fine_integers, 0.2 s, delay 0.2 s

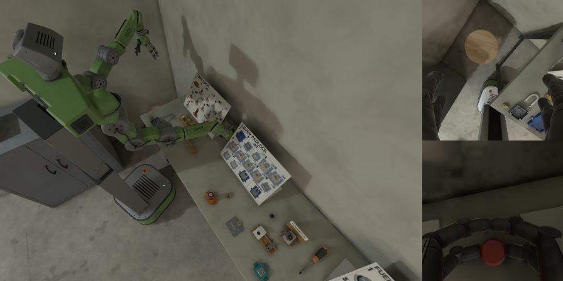R 638 -536 34, 55 -33 -76, -52 -86 0, 0, tips 18 -9 131, 18 4 130, -18 22 130, -18 -22 130. L 671 279 353, 0 1 -100, 31 -95 0, 126, tips 18 74 147, 18 -74 147, -18 -74 147, -18 74 147. Base. Camera -105 -870 1213, 43 32 -84, 59 -81 -1
63780,-53641,3392,26878,-7514,9844,0,1843,-878,13059,1842,400,13041,-1842,2230,13050,-1842,-2218,13041,67112,27861,35317,-30989,-4855,-76,12610,1842,7400,14657,1842,-7407,14654,-1842,-7407,14654,-1842,7408,14654,0,0,0

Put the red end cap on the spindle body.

60508,-51314,4591,27417,-6369,10025,0,1843,-728,12956,1842,43,12872,-1842,2008,12979,-1842,-1994,12969,67110,27854,35318,-30998,-4856,-84,12610,1842,7400,14657,1842,-7407,14654,-1842,-7407,14654,-1842,7408,14653,-12,-11,-1
